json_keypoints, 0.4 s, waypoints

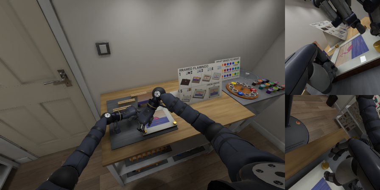R 454 -141 81, 0 0 -100, -45 89 0, 36, tips 15 21 124, 24 72 125, 6 72 125, -10 40 66, -21 39 60. L 573 -129 38, 13 -59 -80, -16 78 -61, 0, tips 21 -44 80, 17 -47 124, 6 -43 75, -10 -40 66, -22 -39 60. Base. Camera 127 -23 646, 72 -21 -66, -28 -96 0
{"right": {"points": [453.6, -141.0, 201.1, 466.5, -166.1, 81.2, 441.1, -116.3, 81.1], "thumb": [14.8, 21.2, 124.4], "index": [23.6, 72.0, 125.2], "middle": [6.2, 72.2, 125.3], "ring": [-9.7, 40.0, 66.0], "little": [-20.8, 38.6, 59.7]}, "left": {"points": [557.8, -58.1, 133.6, 571.4, -121.3, 32.0, 574.6, -136.9, 44.1], "thumb": [21.3, -43.7, 80.4], "index": [17.2, -47.0, 124.2], "middle": [5.8, -43.4, 74.5], "ring": [-10.3, -39.9, 66.5], "little": [-22.0, -38.9, 59.9]}, "base": [0.0, 0.0, 0.000]}

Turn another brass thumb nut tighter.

{"right": {"points": [456.3, -135.6, 177.1, 470.2, -159.4, 57.0, 440.8, -111.5, 57.3], "thumb": [15.0, 21.6, 124.3], "index": [23.6, 72.2, 125.2], "middle": [6.1, 71.9, 125.2], "ring": [-9.7, 40.0, 66.2], "little": [-20.6, 38.6, 59.7]}, "left": {"points": [559.0, -58.1, 119.2, 570.8, -118.1, 15.5, 574.1, -134.1, 27.1], "thumb": [21.3, -43.9, 80.3], "index": [18.2, -38.4, 120.3], "ring": [-10.4, -40.2, 66.7], "little": [-22.3, -39.1, 60.5]}, "base": [0.2, 0.0, 0.000]}
